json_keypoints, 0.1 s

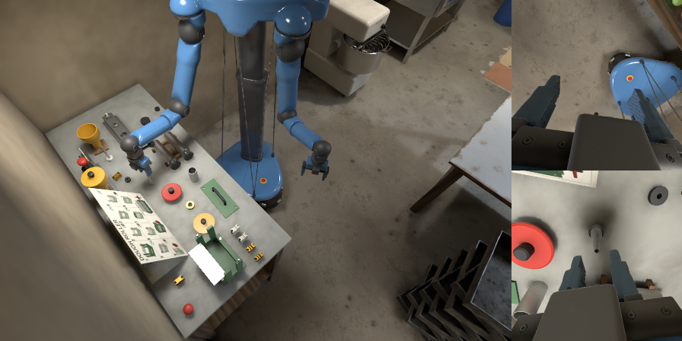R 556 -355 123, 0 0 -100, -22 -97 0, 35. L 352 442 109, 0 0 -100, 0 -100 0, 94. Base. Camera 1135 342 1380, -50 -12 -86, -26 97 1
{"right": {"points": [555.9, -354.7, 243.2, 561.9, -328.0, 123.1, 549.4, -382.0, 123.3]}, "left": {"points": [351.8, 441.8, 228.9, 351.8, 384.8, 108.9, 351.7, 498.8, 108.9]}, "base": [0.0, 0.0, 0.000]}

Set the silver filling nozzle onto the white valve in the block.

{"right": {"points": [556.5, -352.7, 242.1, 562.9, -325.6, 122.1, 550.4, -379.6, 122.1]}, "left": {"points": [351.3, 441.3, 229.3, 351.4, 384.4, 109.2, 351.3, 498.4, 109.3]}}
